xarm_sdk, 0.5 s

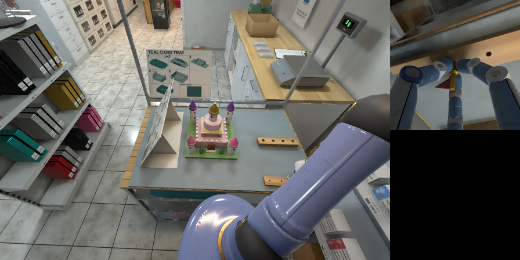R 322 -301 48, 0 0 -100, 75 66 0, 10, tips 0 -12 147, 10 6 147, -13 8 147. Base. Camera 17 153 757, 64 2 -77, 3 -100 0
arm.set_servo_cartesian([322.4, -300.6, 48.0, 180.0, 0.0, 131.3])
arm.set_gripper_position(59)
arm.move_thumb(0.0, -11.8, 147.3)
arm.move_index(9.5, 5.7, 146.6)
arm.move_middle(-13.4, 8.5, 147.1)
base.move(0.0, 0.0, 0.0)

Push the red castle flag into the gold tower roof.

arm.set_servo_cartesian([322.6, -300.5, 47.6, 180.0, 0.0, 131.3])
arm.set_gripper_position(0)
arm.move_thumb(0.0, -7.4, 143.5)
arm.move_index(-0.2, 0.6, 142.1)
arm.move_middle(-6.1, 3.3, 142.7)
base.move(0.0, 0.1, 0.0)
